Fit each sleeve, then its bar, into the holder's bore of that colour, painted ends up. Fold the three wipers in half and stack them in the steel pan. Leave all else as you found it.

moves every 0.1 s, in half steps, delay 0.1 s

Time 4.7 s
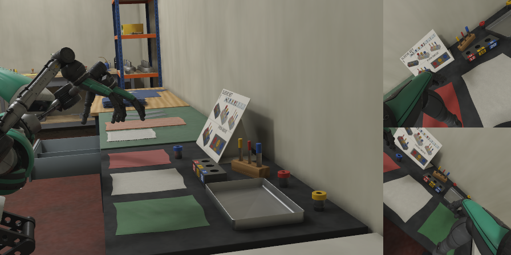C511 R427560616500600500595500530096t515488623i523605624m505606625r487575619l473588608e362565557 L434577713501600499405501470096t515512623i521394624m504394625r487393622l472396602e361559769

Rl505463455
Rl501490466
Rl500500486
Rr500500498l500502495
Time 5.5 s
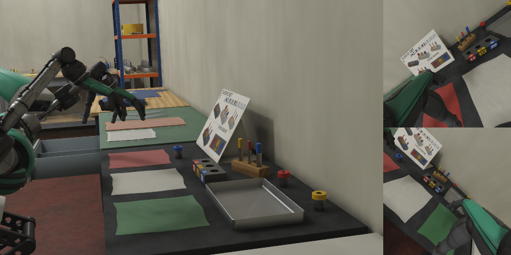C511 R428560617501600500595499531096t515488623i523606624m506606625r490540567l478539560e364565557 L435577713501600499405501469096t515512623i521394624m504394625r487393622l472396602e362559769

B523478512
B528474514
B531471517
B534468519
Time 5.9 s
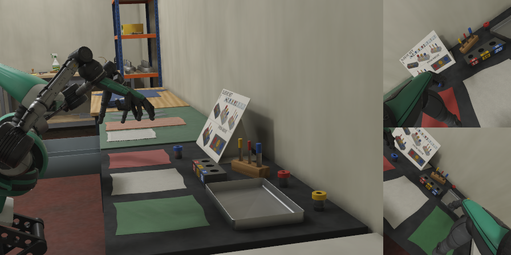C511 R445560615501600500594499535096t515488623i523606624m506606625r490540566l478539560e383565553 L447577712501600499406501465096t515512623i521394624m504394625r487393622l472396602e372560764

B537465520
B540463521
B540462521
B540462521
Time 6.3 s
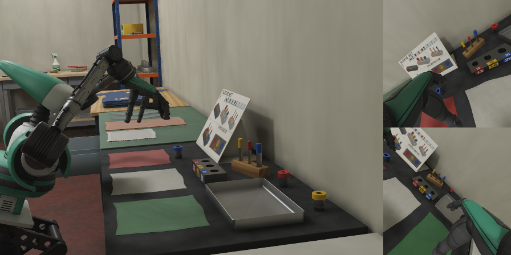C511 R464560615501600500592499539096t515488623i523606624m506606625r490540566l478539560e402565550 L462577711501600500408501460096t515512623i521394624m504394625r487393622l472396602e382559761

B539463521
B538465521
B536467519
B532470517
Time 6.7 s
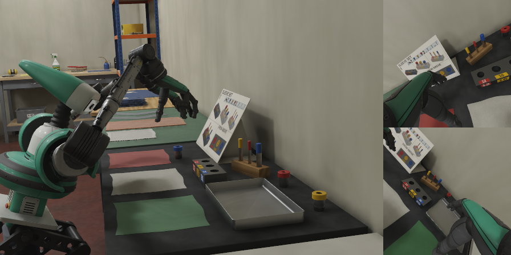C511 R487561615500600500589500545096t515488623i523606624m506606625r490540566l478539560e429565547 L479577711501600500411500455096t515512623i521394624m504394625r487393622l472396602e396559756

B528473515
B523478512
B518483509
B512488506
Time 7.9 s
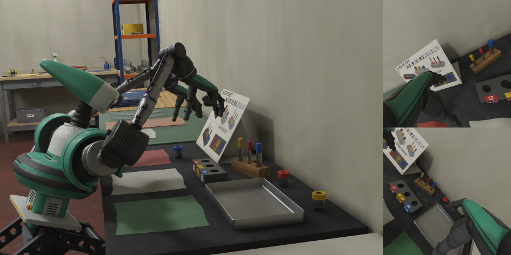C511 R506561617500600500587500549096t515488623i523606624m506606625r490540566l478539560e454565546 L493577713501600500413500451096t515512623i521394624m504394625r487393622l472396602e410560753

hold
R501500498
R507500490502502501500
R519500476504502499500
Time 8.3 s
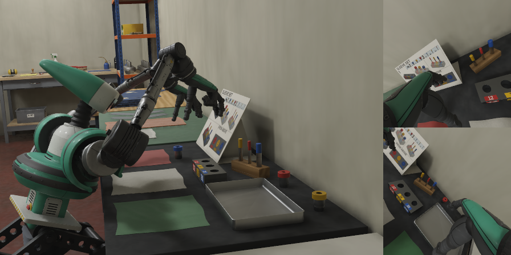C511 R506561617500600500587500549096t515488623i523606624m506606625r490540566l478539560e454565546 L493577713501600500413501451096t515512623i521394624m504394625r487393622l472396602e410559753

R532502461507504498500e501526490
R544508448509504498500e500534487
R553512438511504499500e503542488
R561524434512502501500e513554491
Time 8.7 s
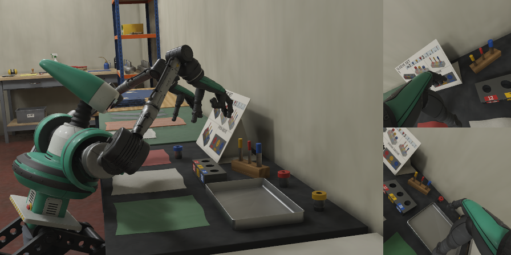C511 R514562607501600507588496547096t515488623i523606624m506606625r490540566l478539560e455573544 L492577713501600500413501451096t515512623i521394624m504394625r487393622l472396602e410560753

R568534437510502501500e521556498
R573544444508498502500e528558504
R575554457506494502500e536558513
R574558474502492501500e540552520 Le498502499
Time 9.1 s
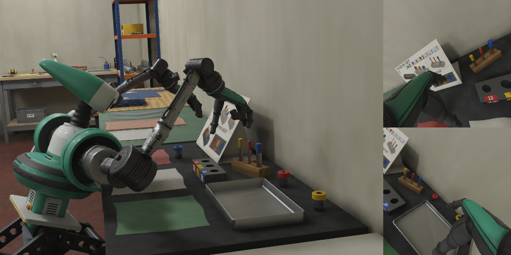C511 R527569597499599513588494547096t515488623i523606624m506606625r490540566l478539560e458582544 L492577712501600500413501451096t515512623i521394624m504394625r487393622l472396602e410559753

R573560492498490501500e546546528
R568552509494486500500e550532535
R562546524492484500500e549522539
R555540533488484497500e545518540
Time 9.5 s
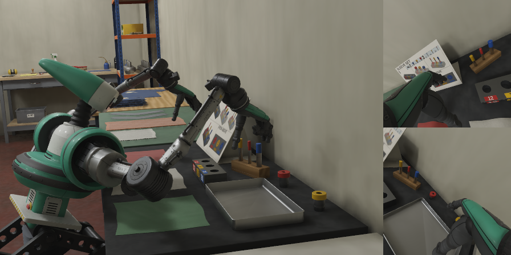C511 R541580596497599512584496554096t515488623i523606624m506606625r490540566l478539560e467591549 L492577712501600500413501451096t515512623i521394624m504394625r487393622l472396602e410559753

R548528537487484494500e541506539
R536518533487486496500e528498531
R526510526488490497500e524492526
R519506520493492496500
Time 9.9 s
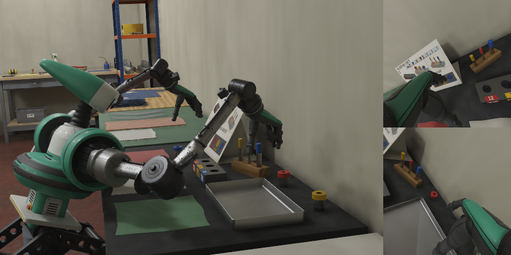C511 R550586603498600503578499563096t515488623i523606624m506606625r490540566l478539560e476593557 L493577713501600500413501451096t515512623i521394624m504394625r487393622l472396602e410560753

R511504514497496497500
hold
R500498500498500499500
hold
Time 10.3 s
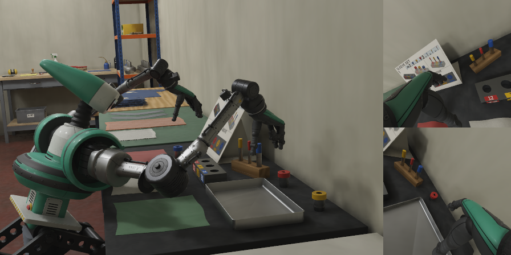C511 R552587605500600500576500565096t515488623i523606624m506606625r490540566l478539560e478592560 L493577713501600500413500451096t515512623i521394624m504394625r487393622l472396602e410560753

R500498500500500500500
hold
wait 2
R498498499
hold
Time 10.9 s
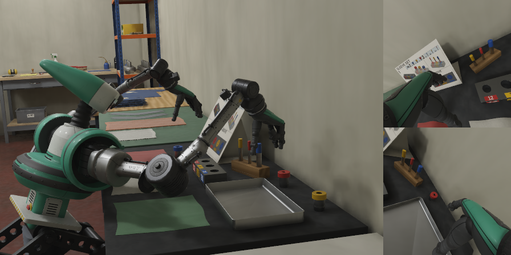C511 R552586605500600500576500565096t515488623i523606624m506606625r490540566l478539560e478592560 L493577713501600500413500451096t515512623i521394624m504394625r487393622l472396602e410560753

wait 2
R505502497500504500500t500505501i500491501m500494500
R512506493500508500500t500511501i500486501m500489500
R527514487500518500500t500511501i500487500m500488500
R539520482500526500500t500513500i501489500m500488500
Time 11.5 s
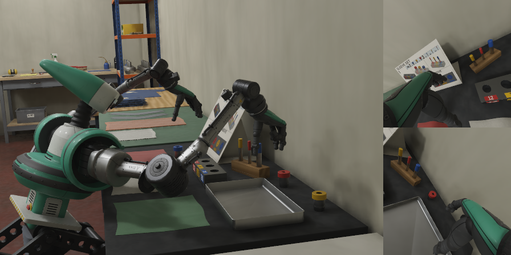C511 R554587604500600500578500562085t515496624i523594625m506598625r490540566l478539560e479592560 L493577713501600500413501451096t515512623i521394624m504394625r487393622l472396602e410560753

R550524479500532500500t500511500i501495500m500489500
R555526476500536500500t500505500i500496500m500495500
R558526473499538498500t500502500i500499500m500499500
R558528473499538498500t500506500i500496500m500498500r500500499l501500499
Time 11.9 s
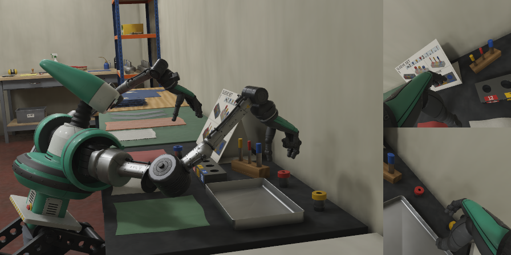C511 R564592599499600501590501543065t515507624i524586625m506587625r490540566l478539560e480593562 L493577713501600500413501451096t515512623i521394624m504394625r487393622l472396602e410560753

R558528473499538498500t500502500i500499500m500498500r499500500l501500500
R557528475500538500500t500504500i500498500m500497500r500500499l500500499
R557526475498538499500t500498500i500501500m501500500r500500501l500500501
R555526474499538498500r501500500l501500500
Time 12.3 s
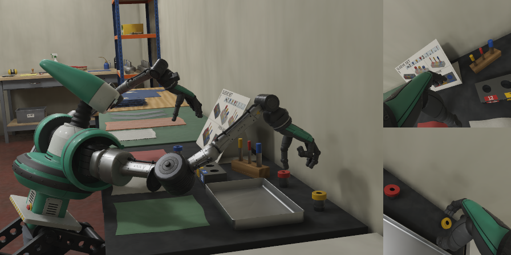C511 R576598594499600501598501517059t515510624i524584625m506585625r490540566l479539559e483594567 L493577713501600500413501451096t515512623i521394624m504394625r487393622l472396602e410560753

R553524476499536498500m500501500r500500501l501500500
R546522478499530498500i500501500
R534514485499522498500
R521510492499514498500
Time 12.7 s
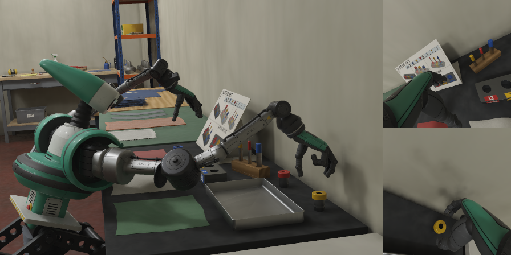C511 R586603589500600500600500494062t515508624i524585625m506586625r490540567l479539560e488592574 L493577713501600500413501451096t515512623i521394624m504394625r487393622l472396602e410560753

R510504495500508500500r500500499
R502500499
hold
hold
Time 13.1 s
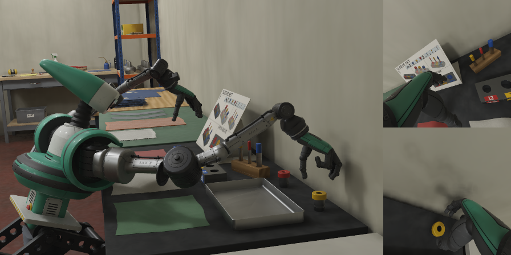C511 R588604589500600500599500489062t515508624i524585625m506586625r490540566l479539560e489592577 L493577713501600500413501451096t515512623i521394624m504394625r487393622l472396602e410560753

hold
R499506496
R500516494
R501532490
R501542488t500503500i500498500m500497500
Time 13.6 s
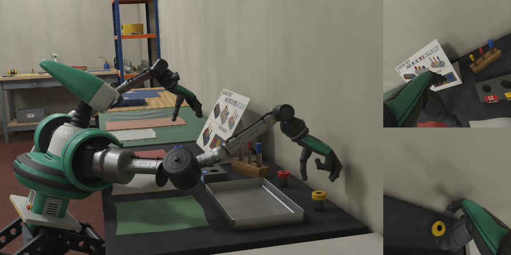C511 R588606588500600500599500490062t515508624i524585625m506586625r490540566l479539560e488592576 L493577713501600500413500451096t515512623i521394624m504394625r487393622l472396602e410560753

R501546490t500505500i500497500
R500540494t500502500i500498500m500498500
R499532498t500506500i500497500m500497500e490510485
R498522499t500499500i499500500m500499500
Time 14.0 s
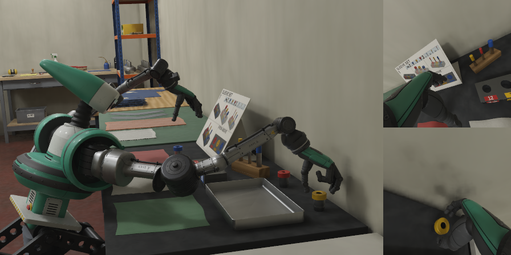C511 R589615586500600500599500490056t515512624i524583625m506583625r490540566l479539560e487597573 L493577713501600500413500451096t515512623i521394624m504394625r487393622l472396602e410560753

R498512499i500501500m500501500
Ri500501500m500501500
hold
hold
Rt500505500i500495500m500495500
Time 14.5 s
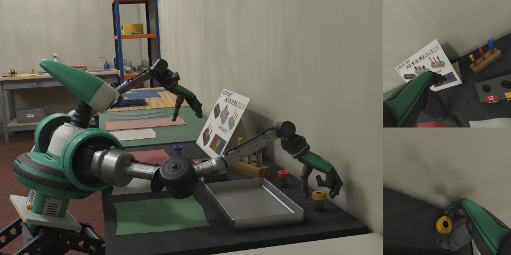C511 R589617586500600500599500490057t515511624i524583625m506583625r490540566l479539560e486597572 L493577713501600500413500451096t515512623i521394624m504394625r487393622l472396602e410560753

hold
Rt500505500i500495500m500495500
Rt500504500i500495500m500495500
Rt500504500i500495500m500495500
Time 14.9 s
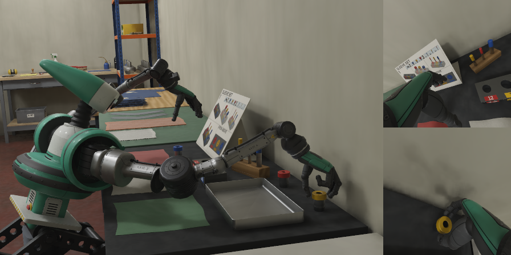C511 R589617586500600500599500490046t515516624i524577625m506577625r490540566l479539560e486597572 L493577713501600500413500451096t515512623i521394624m504394625r487393622l472396602e410560753

Rt500504500i500495500m500495500
Rt500504500i500495500m500495500
Rt500504500i500495500m500495500
Rt500505499i500497499m500497499
Rt501517496i499492498m500492497r500500498l500500498
Rt502528492i498487497m500487495r500500497
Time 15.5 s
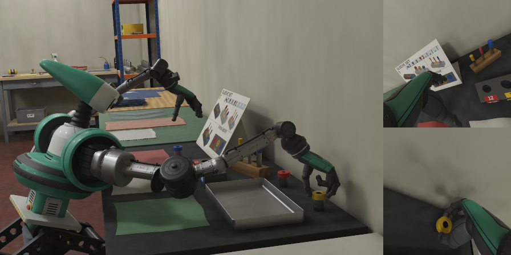C511 R589617586500600500599500490037t515520625i524571626m506571626r490540566l479539560e486597572 L493577713501600500413500451096t515512623i521394624m504394625r487393622l472396602e410560753

Rt503531490i498485496m499486494r500500497l500500497
Rt503531490i498484496m499484494r500500497
Rr500500497l501501498
R500492500i498483496r500500497l501501498
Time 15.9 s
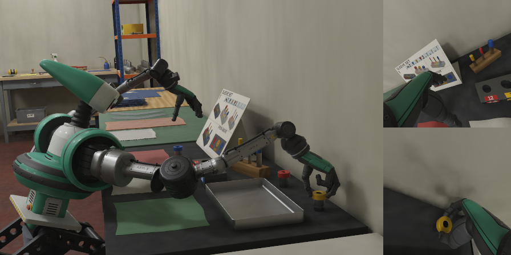C511 R589617586500600500599500490033t515522624i523571625m506570625r490540562l479539556e486597572 L493577713501600500413500451096t515512623i521394624m504394625r487393622l472396602e410560753

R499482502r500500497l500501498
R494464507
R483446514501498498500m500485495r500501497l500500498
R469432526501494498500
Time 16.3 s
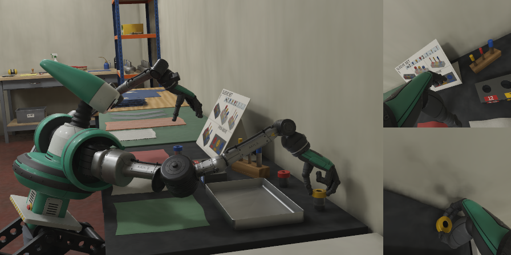C511 R588613587500600500599500490033t515522624i523571626m506570625r490540559l479540554e486596572 L493577713501600500413500451096t515512623i521394624m504394625r487393622l472396602e410560753

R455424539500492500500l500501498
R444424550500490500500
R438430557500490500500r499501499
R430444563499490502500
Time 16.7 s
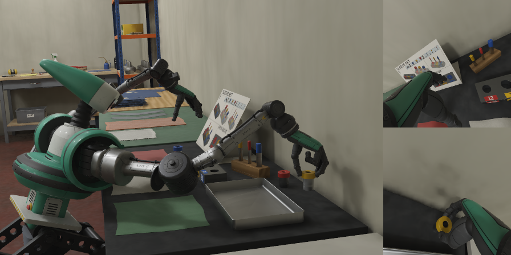C511 R581601594501600500600499495033t515522624i523571626m506570625r491541557l478541552e486594571 L493577713501600500413500451096t515512623i521394624m504394625r487393622l472396602e410560753

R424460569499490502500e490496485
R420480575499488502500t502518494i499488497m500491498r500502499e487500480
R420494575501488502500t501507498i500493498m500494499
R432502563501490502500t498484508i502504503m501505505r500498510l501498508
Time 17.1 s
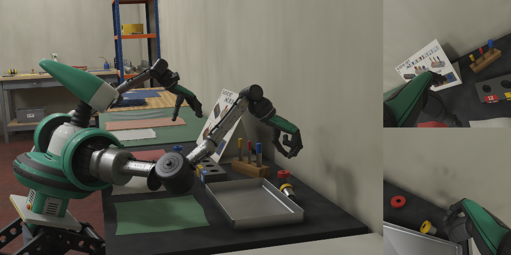C511 R566592607501600500600499502000t517548617i522557623m506555620r490542556l478541551e483593567 L493577713501600500413500451096t515512623i521394624m504394625r487393622l472396602e410559753

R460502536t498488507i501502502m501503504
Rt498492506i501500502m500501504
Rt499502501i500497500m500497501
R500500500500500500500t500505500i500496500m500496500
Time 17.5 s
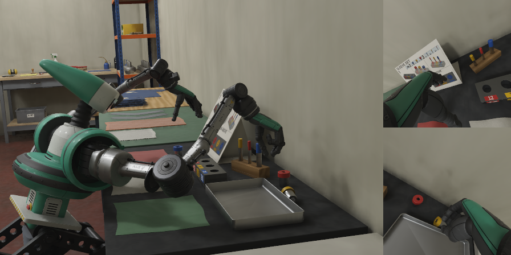C511 R557592615501600500600499506006t515537624i524559625m506557625r490540565l479539559e482594566 L492577713501600500413500451096t515512623i521394624m504394625r487393622l472396602e410560753

Rt500502500i500500501m500496499
Rt499488503i500515504m499491491
Rt499467503i499530503m499485473
Rt500458500i493540498m499490459
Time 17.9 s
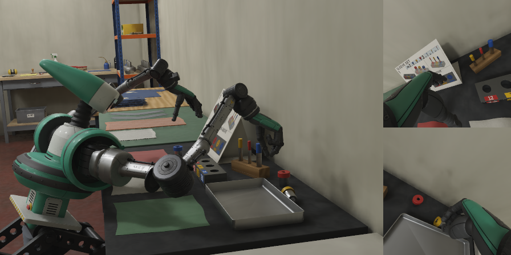C511 R557592615501600500600499506008t514533626i524566628m506547619r490540566l479539559e483594566 L493577713501600500413500451096t515512623i521394624m504394625r487393622l472396602e410560753

Rt502467498i494531496m501500463
Rt501476495i495520495m501505479
Ri496508497
Ri498503499m500501498
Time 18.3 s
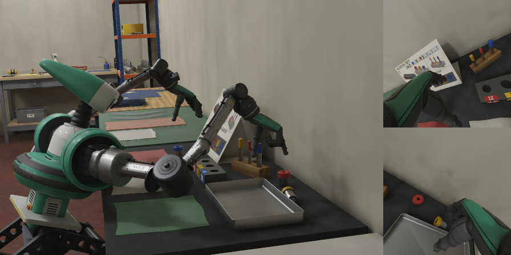C511 R557593615501600500600499506063t516495625i518602625m506542577r490540566l479539559e483594566 L493577713501600500413500451096t515512623i521394624m504394625r487393622l472396602e410560753

hold
hold
Rt500502501m500500499
R501502498498502501500t500512502i499495502
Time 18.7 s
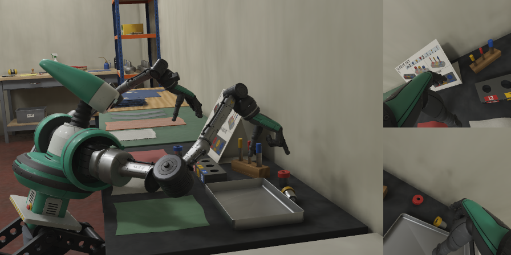C511 R557593615501600500600499506072t515488623i516605624m506543575r490540566l479539559e483594566 L493577713501600500413500451096t515512623i521394624m504394625r487393622l472396602e410560753

R501506498495502503500t500517502i499489502
R501512496489504503500i500489501
R502520494484506504500t500509500i500488500
R504528495477510506500t500507499i500490499
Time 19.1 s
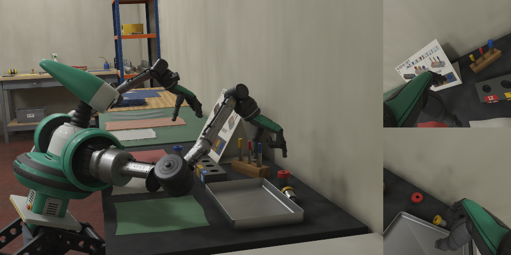C511 R557594615499600495600501504049t515504625i515593626m506543574r490540566l479539559e483594567 L493577713501600500413500451096t515512623i521394624m504394625r487393622l472396602e410560753

R506532493475512507500t500504500i500496500
R506534493472512509500t500503500i500496500
R504534493472512509500t500506500i500493500r500500499
R504530495477510508500t500500499i500498500r500500501
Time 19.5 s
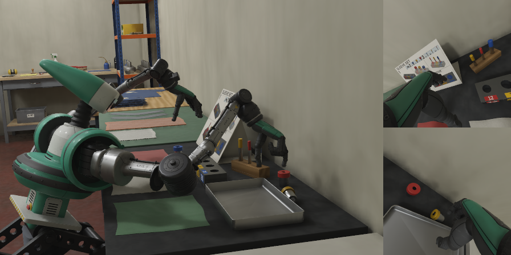C511 R558601613492597478600507495039t515510625i515585625m506543574r490540566l479539559e486595571 L493577713501600500413500451096t515512623i521394624m504394625r487393622l472396602e410560753

R503524497482508505500t500505500i500494500r500501500
R503524497489506503500t500498500i500501500r500500501
R501526496493502502500
R501530496i500503500
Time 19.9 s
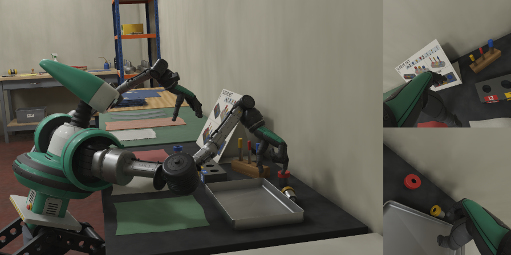C511 R558607612487594468599509489035t515512625i515581625m506543574r490540566l479539559e488596575 L493577713501600500413501451096t515512623i521394624m504394625r487393622l472396602e410560753

R501530498
R498526499
R498520499
hold
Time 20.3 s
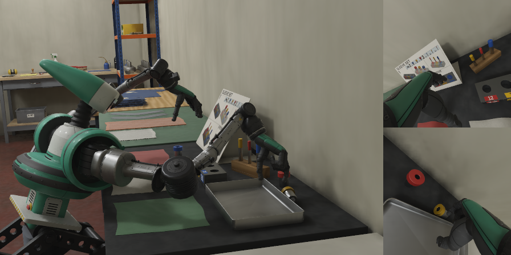C511 R558612611487593467599510489038t515510624i515583625m506543574r490540567l479539559e487598573 L493577713501600500413500451096t515512623i521394624m504394625r487393622l472396602e410560753

R500504500
hold
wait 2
R500504500500502500500
R502510499
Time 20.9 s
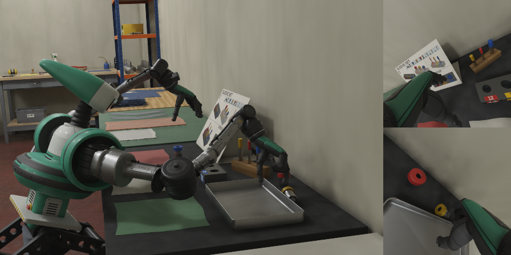C511 R559613611487593467599510489038t515510624i515583625m506543574r490540567l479539559e486599573 L493577713501600500413500451096t515512623i521394624m504394625r487393622l472396602e410560753

R502516499500502500500
R502516499
R502510501
R504502501
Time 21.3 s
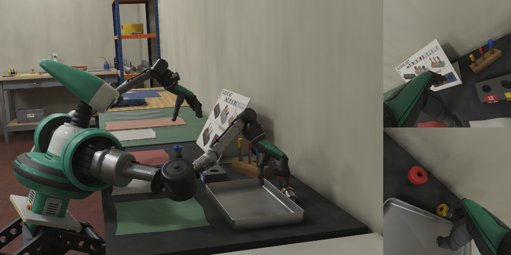C511 R559616611487593467599509488037t515510624i515583625m506543574r490540567l479539559e486600573 L493577713501600500413500451096t515512623i521394624m504394625r487393622l472396602e410560753

R510500503
R516498503
R522498502
R525498501i501501500
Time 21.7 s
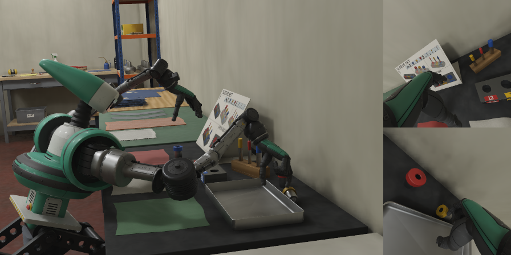C511 R562616611487594467599509487038t515510624i515583625m506543574r490540567l479539559e487599574 L493577713501600500413501451096t515512623i521394624m504394625r487393622l472396602e410560753

R527498502
R527500500
R527500500
R528502498i500499500
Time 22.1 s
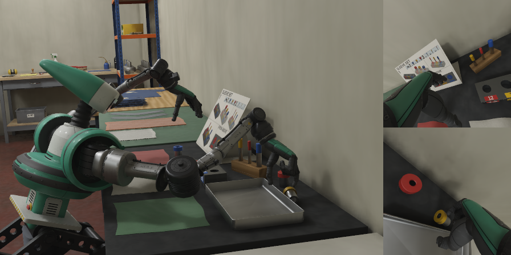C511 R567616612486593467599510487038t515510624i515584625m506543574r490540567l479539559e489599578 L493577713501600500413500451096t515512623i521394624m504394625r487393622l472396602e410560753

R525502499
R521504498
R517502499
R515502498
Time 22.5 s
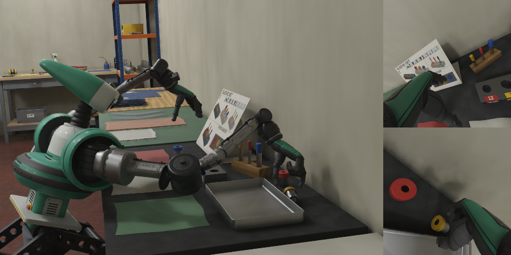C511 R572617611486593467599510488038t515510624i515583625m506543574r490540567l479539559e490598582 L493577713501600500413501451096t515512623i521394624m504394625r487393622l472396602e410560753

R511498499
R506496500
R506496502499500496500
R509498505500498494500
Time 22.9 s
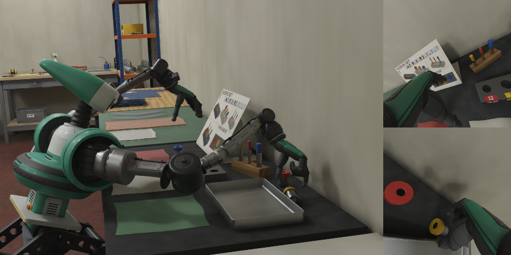C511 R574617611487593467599510488038t515510624i515583625m506543574r490540567l479539559e491598584 L493577713501600500413500451096t515512623i521394624m504394625r487393622l472396602e410560753

R514500508498496491500
R518498511499496489500e500496500
R516500511499496489500
R510498507500498492500
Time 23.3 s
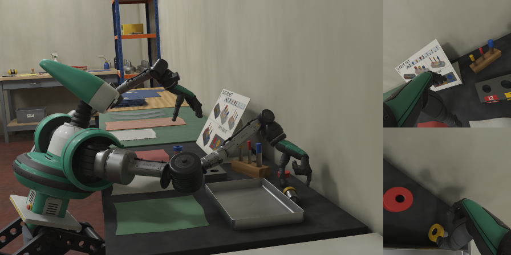C511 R578617613494594466599502490038t515510624i515583625m506543574r490540567l479539559e491597584 L493577713501600500413500451096t515512623i521394624m504394625r487393622l472396602e410560753

R505500504499498496500
hold
hold
hold
R494494498501502502500
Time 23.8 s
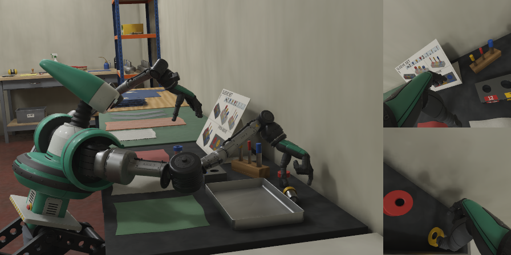C511 R579617614497594466600500491038t515510624i515583625m506543574r490540567l479539559e491598584 L493577713501600500413500451096t515512623i521394624m504394625r487393622l472396602e410560753

R490490499500502506500
R482482499501502511500
R474480497502504515500
R459484492
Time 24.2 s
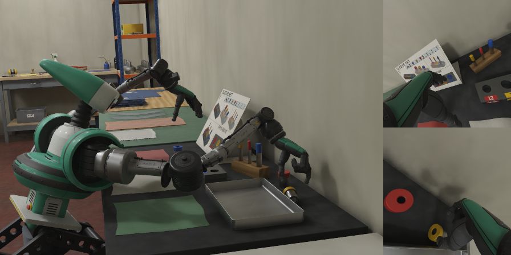C511 R576615614491594466599506490038t515510624i515583625m506543574r490540567l479539559e491597585 L493577713501600500413500451096t515512623i521394624m504394625r487393622l472396602e410560753

R446492493
R438498490499500502500
R442500491
R458506494
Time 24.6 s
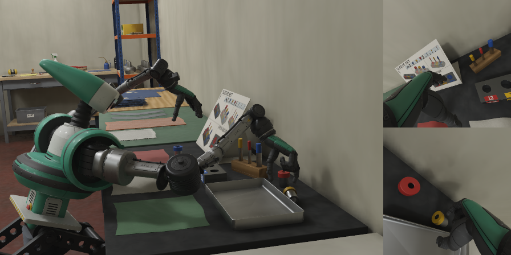C511 R565613612488594467599509489038t515510624i515583625m506543574r490540567l479539559e489598579 L493577713501600500413500451096t515512623i521394624m504394625r487393622l472396602e410560753

R474510497
R488516499
R496516501
R500512500
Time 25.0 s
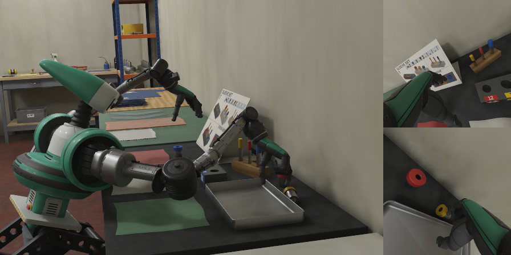C511 R561616612487593467599509489038t515510624i515583625m506543574r490540567l479539559e487599574 L493577713501600500413500451096t515512623i521394624m504394625r487393622l472396602e410560753

R502506501
R504502499
R508502500i500501500
R515502500i500502500
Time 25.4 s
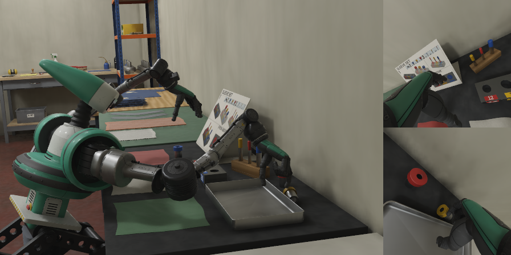C511 R561617612487593467599509489037t515510624i515581625m506543574r490540567l479539559e487600574 L492577713501600500413501451096t515512623i521394624m504394625r487393622l472396602e410560753

R520500502i500504500
R522500502
R523502500i500505501
R523504500
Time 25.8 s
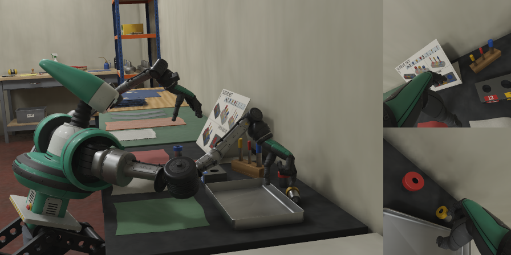C511 R565616612487593467599509488039t515510624i514584625m506543574r490540567l479539559e488599576 L492577713501600500413501451096t515512623i521394624m504394625r487393622l472396602e410560753

R523504498
R523506498i501500500
R521506498
R517502499i501497500
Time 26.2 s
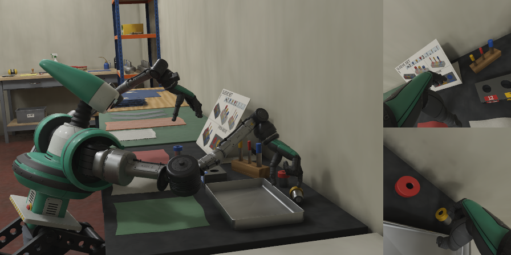C511 R570617612487593467599509488040t515510624i514587626m506543574r490540567l479539559e489599580 L493577713501600500413500451096t515512623i521394624m504394625r487393622l472396602e410560753

R511500499i501497500
R506496500i501497500
R504494499i500499500
R502492499
